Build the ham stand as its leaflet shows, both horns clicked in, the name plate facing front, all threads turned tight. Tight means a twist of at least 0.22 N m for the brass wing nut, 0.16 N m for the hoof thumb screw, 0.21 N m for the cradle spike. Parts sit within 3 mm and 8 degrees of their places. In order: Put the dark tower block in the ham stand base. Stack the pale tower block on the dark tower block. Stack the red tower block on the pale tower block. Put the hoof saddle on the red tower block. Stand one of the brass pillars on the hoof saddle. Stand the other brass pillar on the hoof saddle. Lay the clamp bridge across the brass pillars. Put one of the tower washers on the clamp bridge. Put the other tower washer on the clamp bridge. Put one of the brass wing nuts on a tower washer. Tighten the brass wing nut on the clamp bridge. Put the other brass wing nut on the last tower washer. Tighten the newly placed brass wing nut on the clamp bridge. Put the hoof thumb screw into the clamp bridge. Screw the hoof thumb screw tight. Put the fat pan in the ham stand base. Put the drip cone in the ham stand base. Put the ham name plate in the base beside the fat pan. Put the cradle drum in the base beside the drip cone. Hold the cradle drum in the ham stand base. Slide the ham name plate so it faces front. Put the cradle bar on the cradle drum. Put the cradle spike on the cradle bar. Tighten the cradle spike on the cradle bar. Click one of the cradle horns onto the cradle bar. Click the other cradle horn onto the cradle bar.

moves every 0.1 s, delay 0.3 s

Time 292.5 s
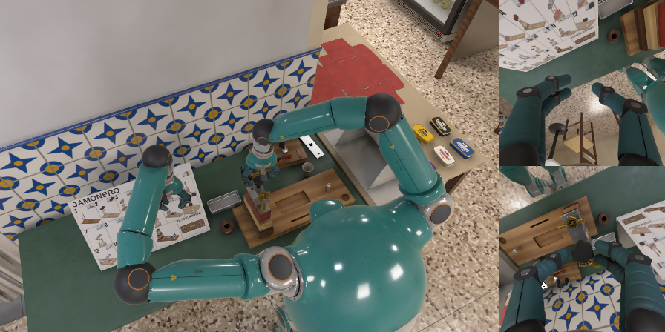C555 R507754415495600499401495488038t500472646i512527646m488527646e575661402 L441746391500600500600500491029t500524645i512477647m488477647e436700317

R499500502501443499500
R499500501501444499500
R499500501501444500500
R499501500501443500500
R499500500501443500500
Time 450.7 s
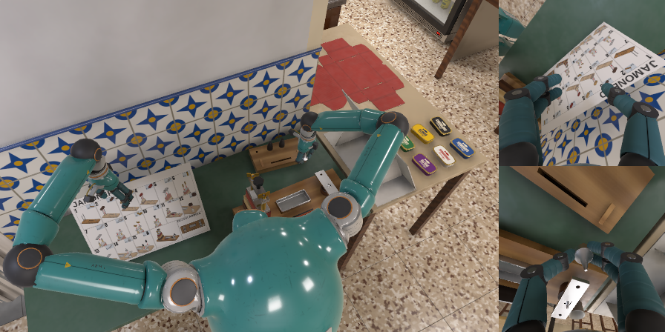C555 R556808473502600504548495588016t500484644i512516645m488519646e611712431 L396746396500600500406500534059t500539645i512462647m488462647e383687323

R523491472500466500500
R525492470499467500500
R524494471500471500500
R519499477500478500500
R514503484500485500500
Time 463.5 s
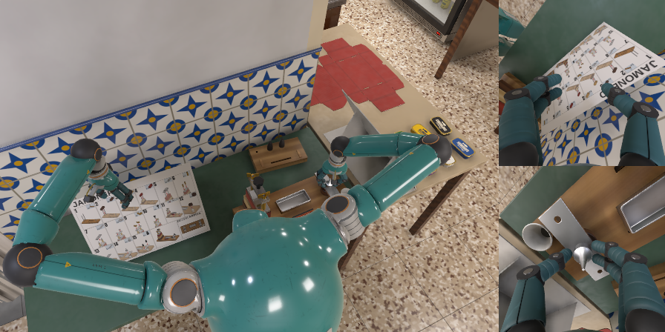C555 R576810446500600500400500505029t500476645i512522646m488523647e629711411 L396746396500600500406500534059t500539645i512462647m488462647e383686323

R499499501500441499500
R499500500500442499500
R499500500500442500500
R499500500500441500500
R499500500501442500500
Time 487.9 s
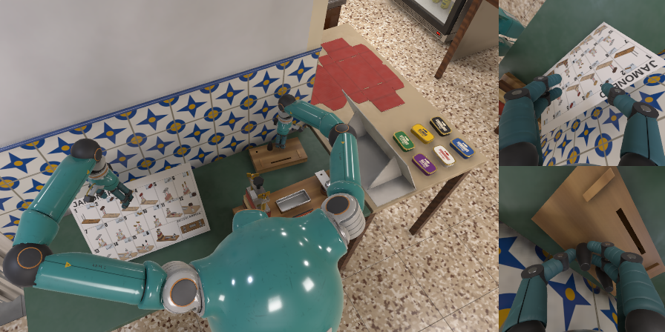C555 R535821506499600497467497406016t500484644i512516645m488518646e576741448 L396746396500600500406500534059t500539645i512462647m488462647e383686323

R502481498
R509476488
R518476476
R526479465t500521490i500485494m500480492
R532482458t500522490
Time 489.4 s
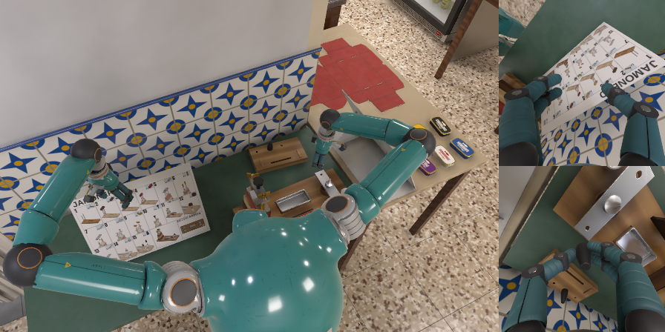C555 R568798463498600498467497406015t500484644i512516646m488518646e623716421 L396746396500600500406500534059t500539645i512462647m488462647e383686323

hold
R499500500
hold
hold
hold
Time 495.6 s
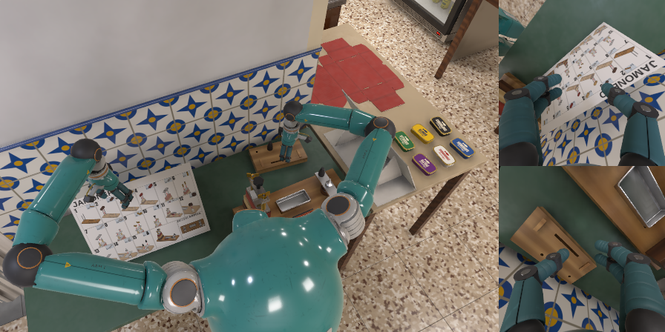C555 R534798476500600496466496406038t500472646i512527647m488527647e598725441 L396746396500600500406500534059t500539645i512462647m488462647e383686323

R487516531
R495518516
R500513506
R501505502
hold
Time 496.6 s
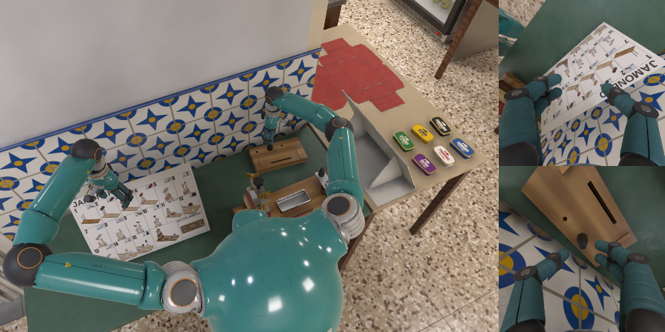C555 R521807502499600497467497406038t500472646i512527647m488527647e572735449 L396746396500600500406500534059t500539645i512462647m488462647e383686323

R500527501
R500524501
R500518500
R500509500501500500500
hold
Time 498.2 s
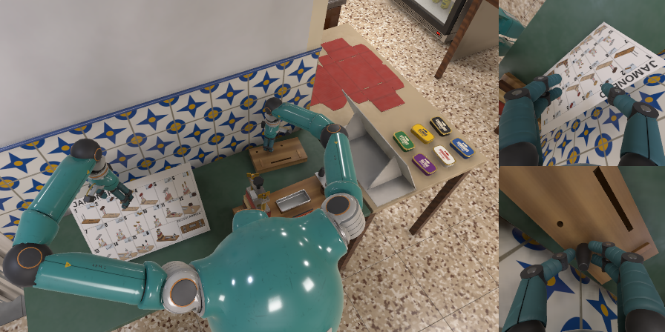C555 R522821502499600498467498406018t500483644i512517645m488519646e569742449 L396746396500600500406500534059t500539645i512462647m488462647e383686323

hold
hold
R500490500
R501480497
R507475485
R513478470t500516493i500487495m500484494
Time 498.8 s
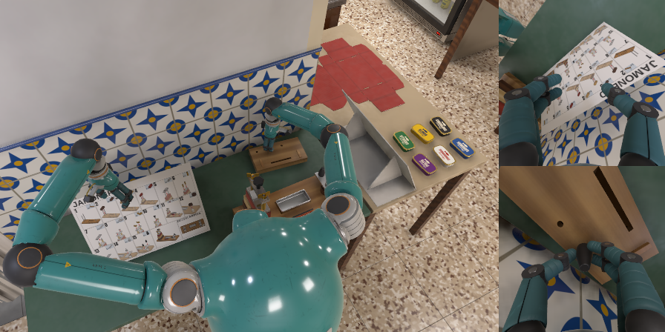C555 R522821502499600498467498406016t500484644i512516646m488519646e569742449 L396746396500600500406500534059t500539645i512462647m488462647e383686323

R519481457t500515494i500488496m500485495
R522485449t500517492i500486495m500483494
R523488446498500500500t500520490i500484493m500481493
R524488446t500521489i500483493m500480492e542481481
R527487447e541479477
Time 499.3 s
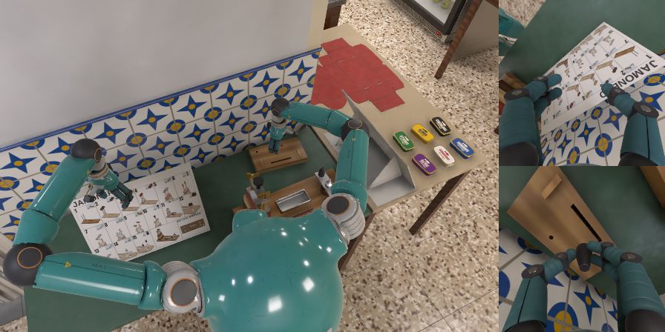C555 R528809488499600499467499406016t500484644i512516646m488519646e585734447 L396746396500600500406500534059t500539645i512462647m488462647e383686323

R530487449t500521490e540479473
R536486453499501501500
R541488458
R546487462
R548486467
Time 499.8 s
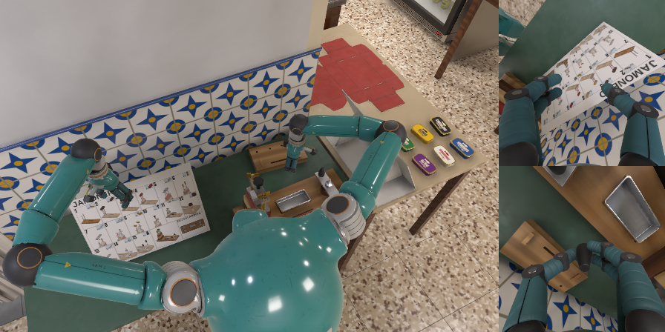C555 R543801461499600498467498406015t500485644i512515645m488518646e608723435 L396746396500600500406500534059t500539645i512462647m488462647e383686322

R549487469
R549489470
R547496472t500515494i500487495m500485495
R541504475t500513494i500489495m500486495
R527512484
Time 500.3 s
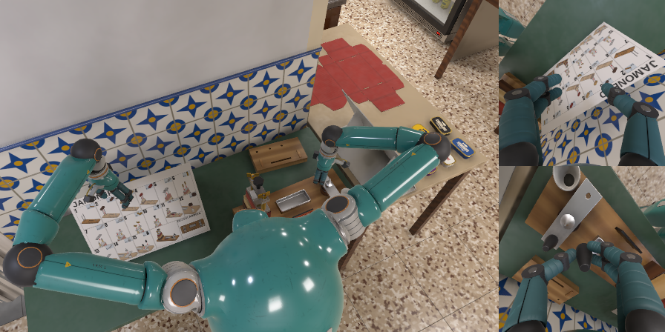C555 R571794441498600498466497406015t500485644i512515645m488518646e630706405 L396746396500600500406500534059t500539645i512462647m488462647e383686323

R514516493499500500500t500514494
R505512498
hold
hold
hold
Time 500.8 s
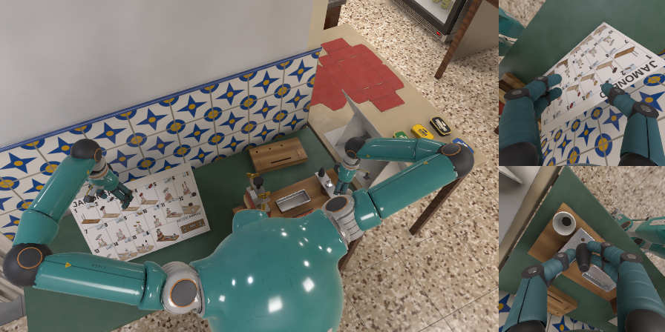C555 R583799433498600496466496406016t500484644i512515645m488518646e633700394 L396747397500600500406500534059t500539645i512462647m488462647e383686323

hold
R500500500
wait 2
R500508499501500499500
R499516499502500499500
R499518499502500499500
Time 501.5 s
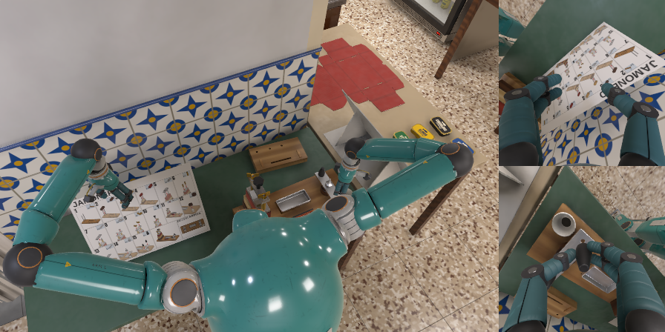C555 R583799433498600496466496406016t500484644i512515645m488518646e633700394 L396746396500600500406500534059t500539645i512462647m488462647e383686323

R499516500502500500500
R500512499
R500508499
R500505500
R500505500t500515493i500488496m500486495
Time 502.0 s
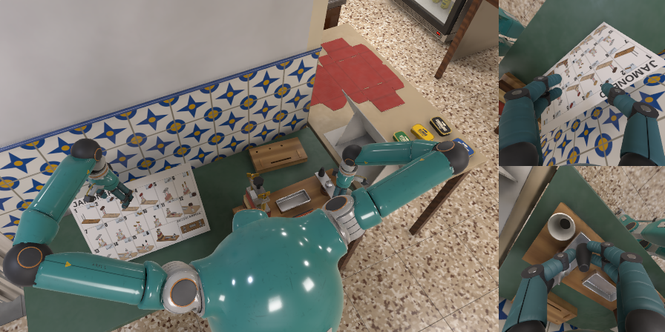C555 R583806433499600499466499406016t500484644i512515645m488518646e633703398 L396746396500600500406500534059t500539645i512462647m488462647e383686323

Rt500518492i500487495m500484494
Rt500520491i500485495m500482494
R501504500t500521490i500484494m500482493
hold
hold
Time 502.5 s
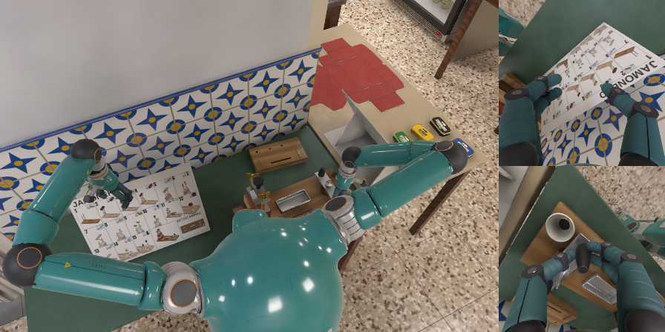C555 R583808433499600500466499406016t500484644i512515644m488518646e632703399 L395747396500600500406500534059t500539645i512462647m488462647e383686323

R501503500
R501502500
R502502501
hold
R501502502
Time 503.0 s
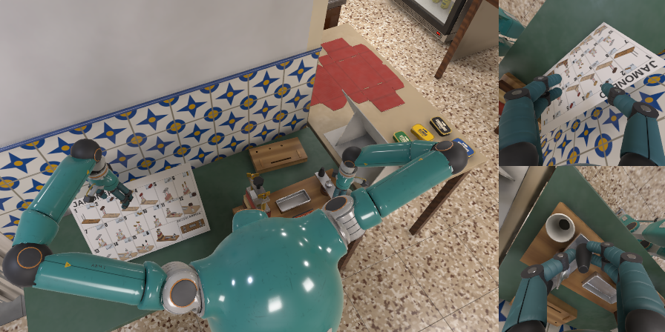C555 R583808433499600499466499406015t500484644i512515645m488518646e632703399 L395747396500600500406500534059t500539645i512462647m488462647e383686323

hold
R499500502
R499499501
R498499500
R498500499
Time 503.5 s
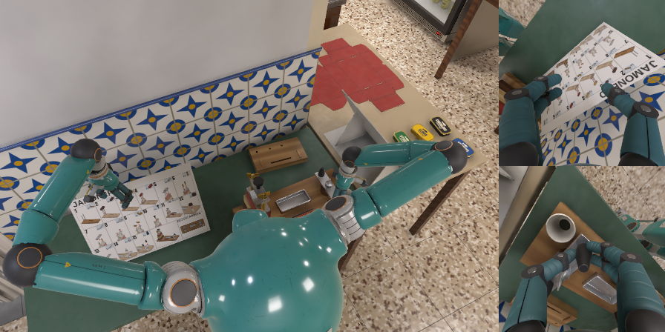C555 R583808433499600499466499406015t500484644i512515645m488518646e632704399 L396746396500600500406500534059t500539645i512462647m488462647e383686323

R499500498t500519492i500486494m500483494
R500500498t500514495i500489496m500487496
R500500498
R501500498
R502500498t500515494
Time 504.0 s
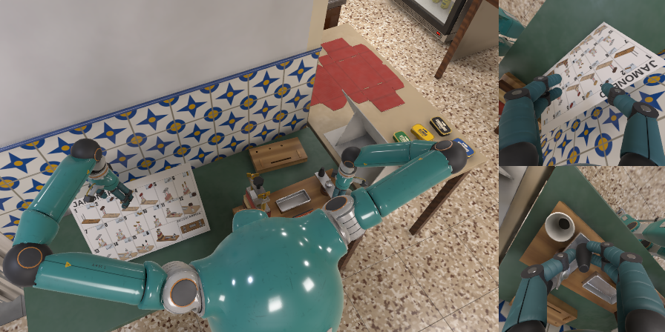C555 R583808433499600500466499406016t500484644i512515645m488518646e632704400 L396746396500600500406500534059t500539645i512462647m488462647e383686322

hold
R503500500t500518492i500488495m500486495
Rt500520491i500486494m500484494
R501500500t500522489i500484493m500482493
R499501500
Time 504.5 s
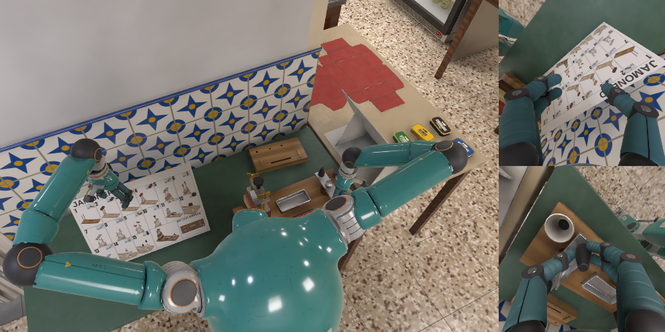C555 R583808433499600500466499406016t500483645i512515645m488518646e632703399 L395746396500600500406500534059t500539645i512462647m488462647e383686323

hold
R500502500t500521490
hold
hold
Rt500516493i500488495m500486495
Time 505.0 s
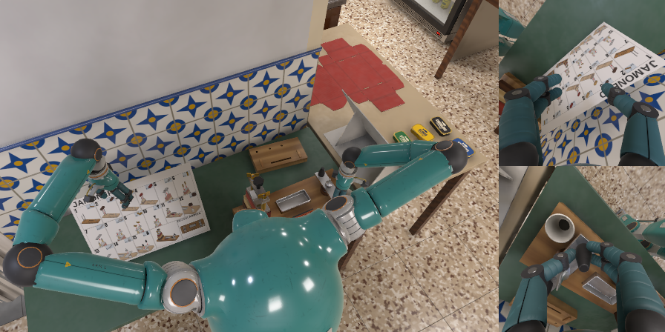C555 R583808433499600500466499406015t500484644i512515645m488518646e632704399 L396746396500600500406500534059t500539645i512462647m488462647e383686323

Rt500514495i500490496m500487496
R500501500
R500503500t500514494
R500506500
R501507500
R501509500t500517493i500487495m500485494
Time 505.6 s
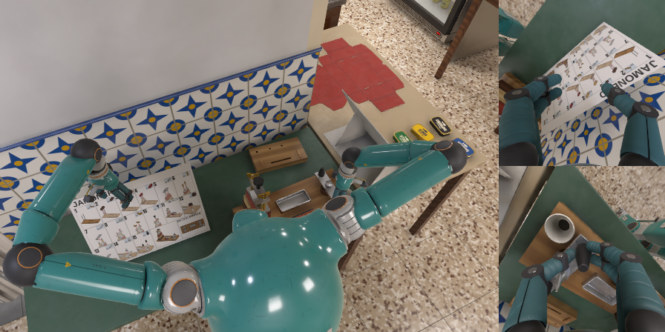C555 R583809433499600500466499406016t500483645i512515645m488518646e632704400 L396746396500600500406500534059t500539645i512462647m488462647e383686323

R501510500t500519492i500486495m500483494
Rt500522489i500485494m500481492
R501505500m500481493
R501501499
R501498499
R501497500
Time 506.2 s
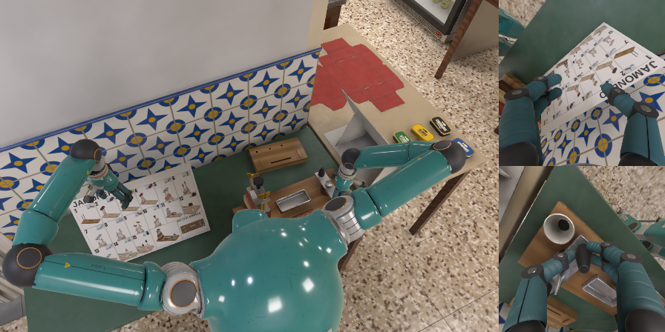C555 R583810433499600500466500406015t500484644i512515645m488518646e632705400 L395747396500600500406500534059t500539645i512462647m488462647e383686323

R500497500
hold
hold
R501497499
hold
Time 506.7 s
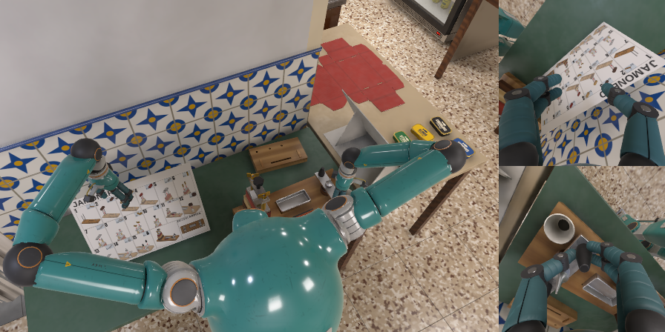C555 R583810433499600499466499406015t500484644i512515645m488518646e632704400 L396746397500600500406500534059t500539645i512462647m488462647e383686323

hold
R500499499
R500500499t500517493i500488496m500485495
Rt500506498i500496499m500495499
Rt500499500i500501500m500501500
R501500500t500498500i500502500m500502500
Rt500497500i500503500m500504500
Rt500497500i500504500m500504500
Rt500494500i500507500m500505499
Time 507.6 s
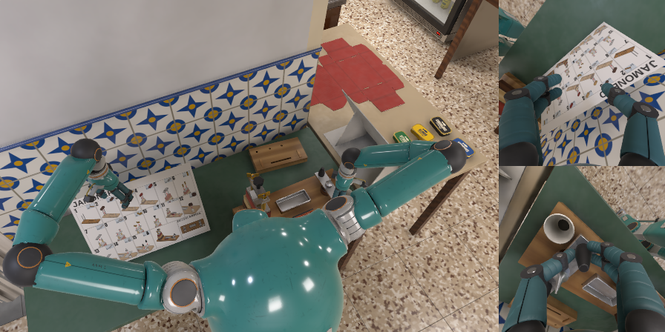C555 R583809433499600500466499406018t500482645i512516645m488519647e632704400 L396746396500600500406500534059t500539645i512462647m488462647e383686323

Ri500506501m500503500
Rt500496501i500505501
hold
hold
R500499500t500499500
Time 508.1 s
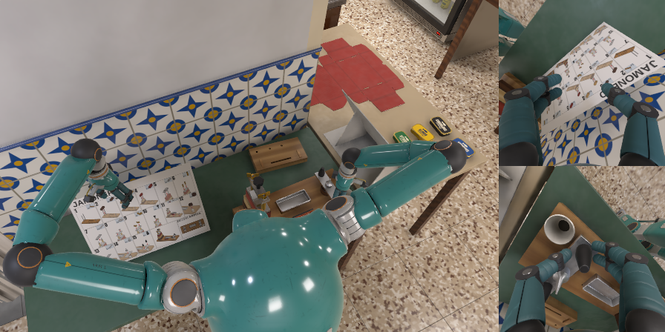C555 R583810433499600499466499406031t500476645i512523646m488525646e632704400 L396746396500600500406500534059t500539645i512462647m488462647e383686323

R500498500
hold
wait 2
R499489499
R499477500
R498467501e503490482
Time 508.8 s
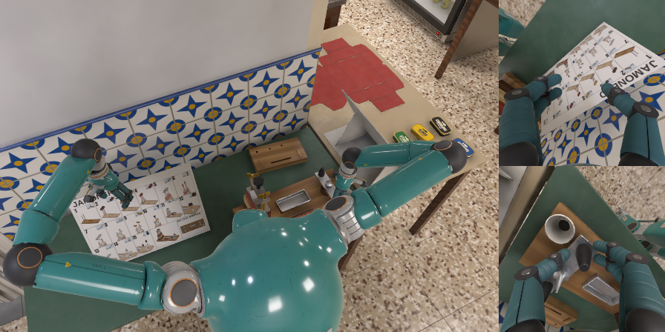C555 R583809433499600499466499406034t500474645i512524646m488525647e632704400 L396746396500600500406500534059t500539645i512462647m488462647e383686323

R494461504e503493483
R484457512500499500500
R475457519500498500500
R470457524500497500500
R468457525499496500500
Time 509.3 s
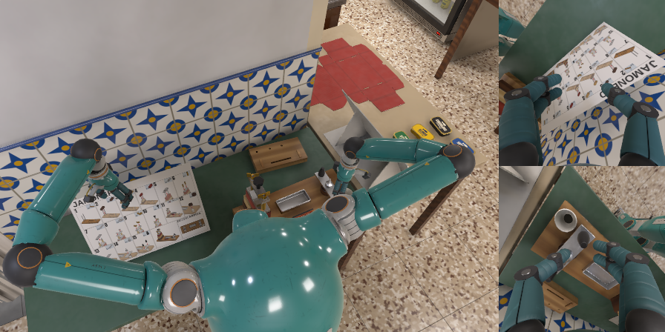C555 R581794434499600500466500406034t500474645i512524646m488525647e633700393 L396747396500600500406500534059t500539645i512462647m488462647e383686323

R468457526499496500500
R467457526500496500500
R467458525500497500500
R468459525500497500500
R470461524500497499500e472500536
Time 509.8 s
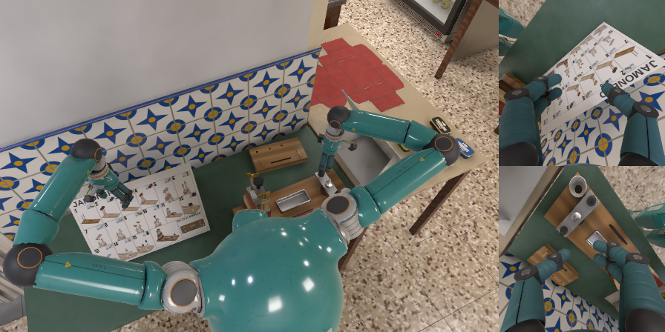C555 R565770447499600500472500404034t500474645i512524646m488525647e630704405 L396746396500600500406500534059t500539645i512462647m488462647e383686323

R474466520500497499500e472497530
R479473516e478498522
R486482511
R493491506
hold
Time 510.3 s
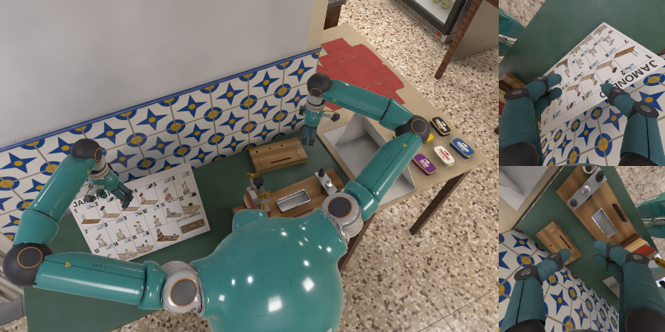C555 R549750459500600500477500403034t500474645i512524646m488525647e616706425 L396746396500600500406500534059t500539645i512462647m488462647e383686323

hold
hold
hold
hold
hold
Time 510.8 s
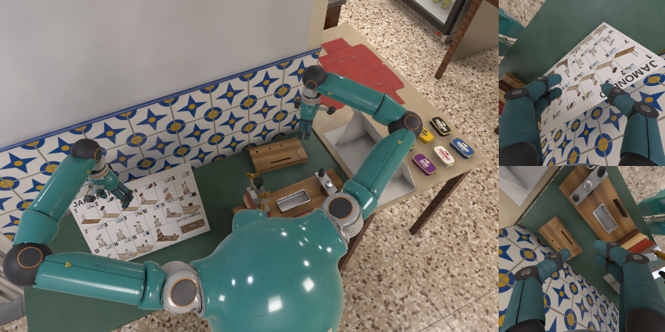C555 R547746461500600500477500403034t500474645i512524646m488525647e611706429 L396746396500600500406500534059t500539645i512462647m488462647e383686323

hold
hold
hold
hold
hold
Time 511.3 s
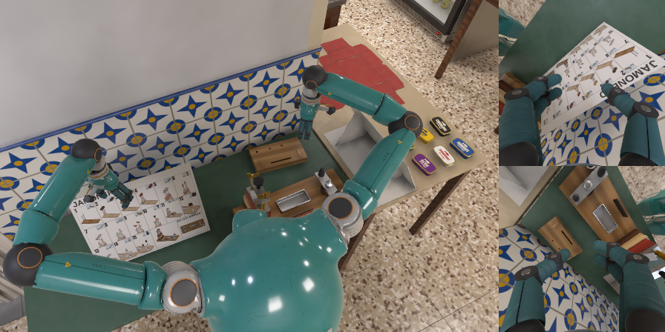C555 R547747461500600500477500403034t500474645i512524646m488525647e612706429 L396746396500600500406500534059t500539645i512462647m488462647e383686323

hold
hold
hold
hold
hold
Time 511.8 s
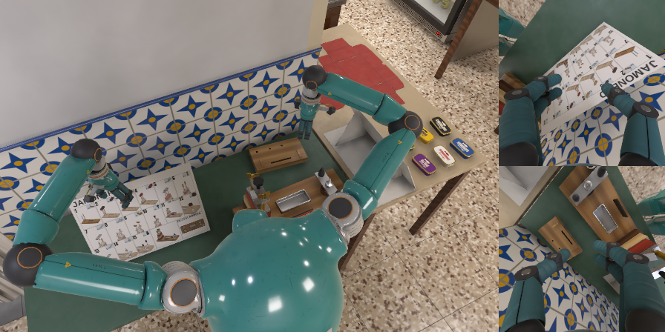C555 R547747461500600500477500403034t500474645i512524646m488525647e612706429 L396746396500600500406500534059t500539645i512462647m488462647e383686323

done
